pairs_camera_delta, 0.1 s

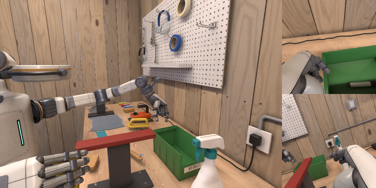R -182 156 333, 29 22 93, 92 -33 -21, 96, tips 15 -12 123, 21 106 124, 4 106 125, -13 107 122, -28 104 102. L 107 130 749, 5 95 -31, -79 -15 -59, 32, tips 15 -14 124, 15 -79 125, 6 -44 75, -10 -41 66, -21 -39 60. Camera 1342, -2 -98 -20

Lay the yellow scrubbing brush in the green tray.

R: position x=+0 y=+0 z=+0 rotation rx=+0.0 ry=+0.1 rz=+0.0 | L: position x=-18 y=-7 z=+38 rotation rx=-0.2 ry=-7.8 rz=-4.1 grip=-1 thumb thumb_x=+0 thumb_y=+0 thumb_z=+0 index index_x=+0 index_y=+0 index_z=+0 middle middle_x=+0 middle_y=+1 middle_z=+0 ring ring_x=+0 ring_y=+0 ring_z=-1 little little_x=+0 little_y=+0 little_z=-1
